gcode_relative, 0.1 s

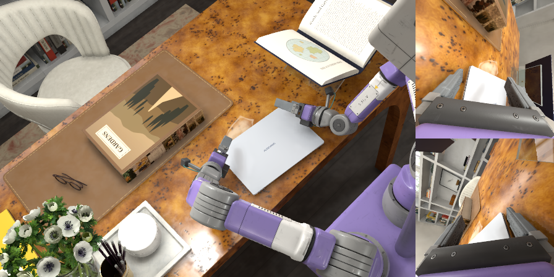R 566 -191 55, 96 16 -21, -6 -64 -77, 94. L 597 93 57, 51 -68 -53, -7 -64 76, 94. Camera -151 508 1458, 49 -25 -84, -66 -73 -17

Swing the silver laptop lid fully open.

G4 P0
